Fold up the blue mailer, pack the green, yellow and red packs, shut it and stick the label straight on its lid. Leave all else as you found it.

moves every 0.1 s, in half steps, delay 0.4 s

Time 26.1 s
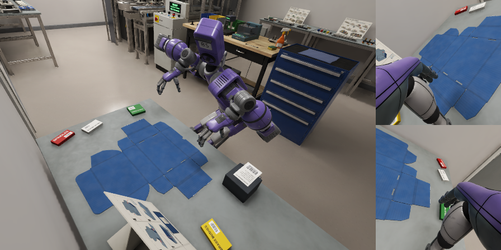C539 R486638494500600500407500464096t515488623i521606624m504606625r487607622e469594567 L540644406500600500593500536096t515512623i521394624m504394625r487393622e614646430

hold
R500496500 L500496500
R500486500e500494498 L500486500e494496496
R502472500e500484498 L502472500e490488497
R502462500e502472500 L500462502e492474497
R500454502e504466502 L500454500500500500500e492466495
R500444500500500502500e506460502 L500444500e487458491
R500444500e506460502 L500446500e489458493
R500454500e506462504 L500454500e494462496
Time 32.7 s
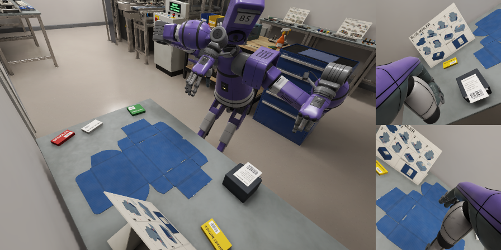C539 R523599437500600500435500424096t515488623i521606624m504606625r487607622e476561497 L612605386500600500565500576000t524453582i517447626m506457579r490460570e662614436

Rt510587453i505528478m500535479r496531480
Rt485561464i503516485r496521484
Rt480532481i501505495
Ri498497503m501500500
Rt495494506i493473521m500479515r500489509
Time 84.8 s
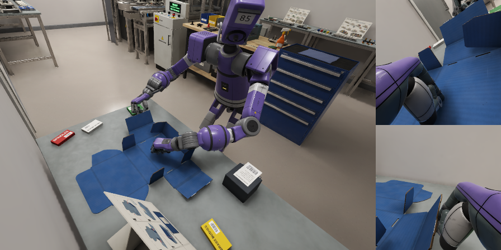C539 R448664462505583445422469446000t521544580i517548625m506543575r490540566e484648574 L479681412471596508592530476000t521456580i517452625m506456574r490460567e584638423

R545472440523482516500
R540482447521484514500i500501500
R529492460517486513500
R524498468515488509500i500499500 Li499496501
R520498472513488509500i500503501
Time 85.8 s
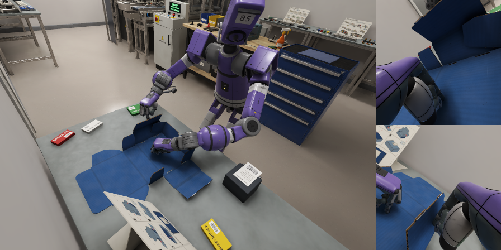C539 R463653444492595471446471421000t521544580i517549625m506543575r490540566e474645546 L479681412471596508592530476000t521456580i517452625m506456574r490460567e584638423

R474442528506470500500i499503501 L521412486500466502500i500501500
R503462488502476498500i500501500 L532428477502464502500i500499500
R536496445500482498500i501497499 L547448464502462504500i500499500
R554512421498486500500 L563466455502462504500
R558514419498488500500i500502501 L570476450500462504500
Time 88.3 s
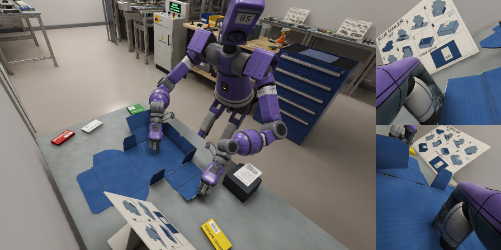C539 R478680415501595470502470405000t521544580i518544623m506543575r490540566e478647526 L531677359477593471543537582000t521456580i517452624m506456574r490460567e620643426

Ri499507502 L499524486502502500500
Ri498508503 L497526490
Ri498509503 L496518496502502502500
L494510502511500509500
L492506505524500518500i500501500
Ri498510503 L494506502530500524500
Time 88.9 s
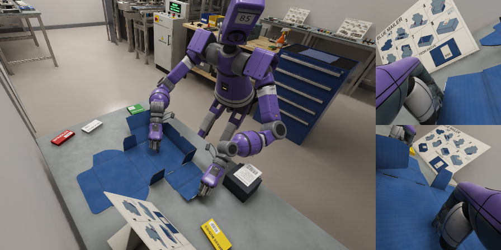C539 R478680415501595470502470405000t521544580i518545623m506543575r490540566e478647526 L531680357477593471544536582000t521456580i517451625m506456574r490460567e619643426

L494506500530500526500
Ri498511503 L494506500532500525500i501504499e513480487
L492502503530502524500i501504499
Ri498512503 L485488513517502515500i501505498
Ri498511503 L476472524
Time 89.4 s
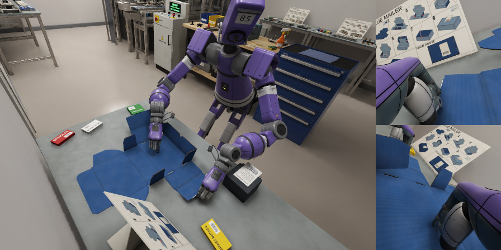C539 R478680415501595470502470405000t521544580i518545623m506543575r490540566e478647526 L530682358466593484540530587000t521456580i517449625m506456574r490460567e620643426

L467458535i501506498
Ri498512503 L461454539500504500500i501506498
L457446544494516498500
Ri498513504 L461444541486526495500i501506498
L467448535483528493500
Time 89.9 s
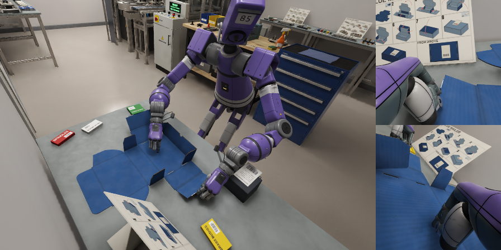C539 R478681415501595470502470405000t521544580i518545623m506543575r490540566e478647527 L528677360451587501535519592000t521456580i517449625m506456574r490460567e623639423

L472464530485526493500
Ri498514504 L472470526487524493500i500502499
Ri497515504 L472474526487522493500i500501499
R500532502 L472480526487520493500
Ri498514504 L472484528487522493500i500501500
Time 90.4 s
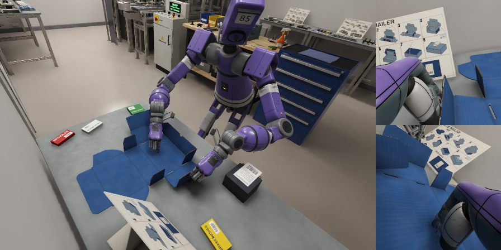C539 R478681415501595470502470405000t521544580i518546624m506543575r490540566e478647527 L519663370453588501549525583000t521456580i518454624m506456574r490460567e622636421

L470486528489522491500
L470490528491522491500
L470492528489524491500i500499500
L472496526489524489500
L474500526489524489500
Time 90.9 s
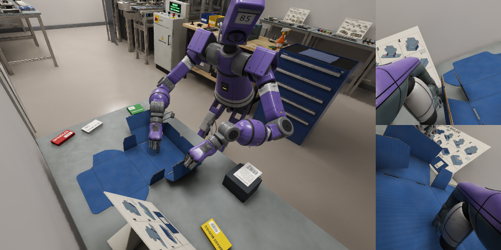C539 R478680416501595470502470405000t521544580i517546624m506543575r490540566e478647527 L513655378459591498567531568000t521456580i518455624m506456574r490460567e619632418

Ri497513504 L476500520491526489500i500501499
L496496496491522489500i500501500
Ri497514504 L520492468491518491500
Ri497516504 L531492457491516491500i500501500
Ri497515504 L531488455493518491500i500501500
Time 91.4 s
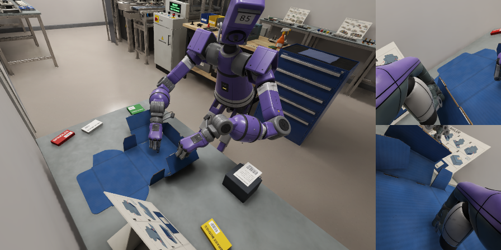C539 R478680416501595470502470405000t521544580i518546624m506543575r490540566e478647527 L506653386468595496582530548000t521456580i517452624m506456574r490460567e613629415

Ri497514504 L527466456497524492500i500499500
L525444458500530494500i500499500
L516458473500522498500
Ri497516504 L503488490i500498501
Li500498501
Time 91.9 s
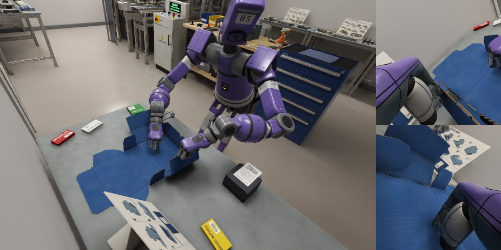C539 R478680416501595470502470405000t521544580i517547624m506543575r490540566e478647527 L511650380476597494592524530000t521456580i517453624m506456574r490460567e614623412

Ri497517504
Ri497515503
Ri497514503
Ri497516504 Lt500500503i499495502m500500501
Ri497515504 L498502496t498504521i497473504m500496512r500500505
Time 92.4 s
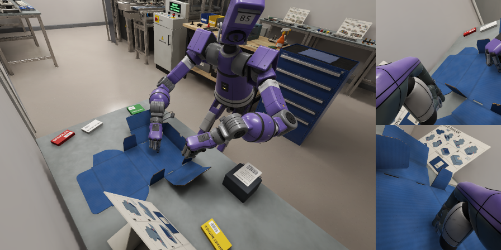C539 R478680416501595470502470405000t521544580i517547624m506543575r490540566e478647527 L515642375478597497596523515000t521456580i518453624m506456574r490460567e613618410

Ri497514504 Lt496526540i499445499m498473535r499491528
Ri498512503 Lt496557535i503429485m498435538r497453547
Ri498511503 Lt496573508i506442479m499422520r498425536
Ri498510503 Lt497553491i505470483m500444500r499426511
Ri498509503 Lt499528485i502488490
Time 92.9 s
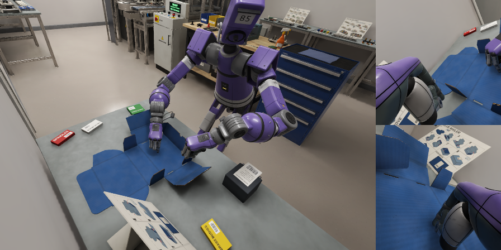C539 R478680416501595470502470405000t521544580i517547624m506543575r490540566e478647527 L514642375478597497596523516000t520456586i517446626m506456577r490460568e613618409

Ri498508503 Lt500509491m500490495
Ri499506503 Lt500504496r500490494
Ri499505502 L488512499506494500500t500502498
Ri499504502 L472524502518486501500t500501499e480504500
Ri499502501 L460534503526480504500m500499500r500498499
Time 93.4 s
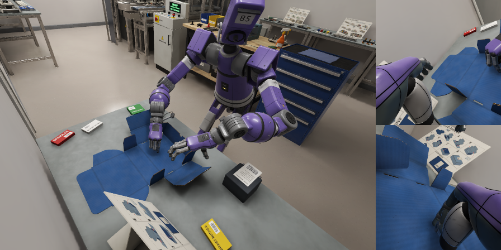C539 R478680415501595470502470405000t521544580i517547623m506543575r490540566e478647527 L514642375478597497596523516096t515532611i521372609m504376611r487380610e613618409

Ri499503501 L454534504529478506500
Ri499505501 L454536504530476504500
L454532504530476504500
L452532502528476504500
Ri499505501 L452532502528476504500
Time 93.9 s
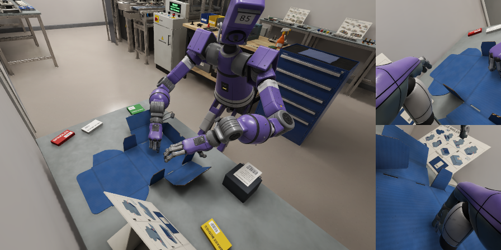C539 R478680415501595470502470405000t521544580i518545623m506543575r490540566e478647527 L510646376476597505594522527096t515536606i521371607m504370608r487370604e609619410

L454532502528478504500
L454532502528478504500
Ri499506502 L458534501526476504500
L464536501526476504500
Ri499507502 L470544502526478504500
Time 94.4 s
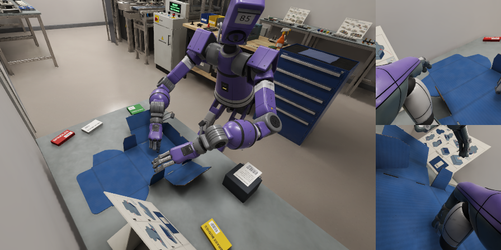C539 R478681415501595470502470405000t521544580i518544623m506543575r490540566e478647527 L497654378469591526584514552096t515536606i521371607m504369608r487369604e598624412

Ri498509502 L476552502524480504500
L484560501518484503500
Ri498512503 L492564499
Ri498513503 L506554504502498500500
Ri498510503 L521528516
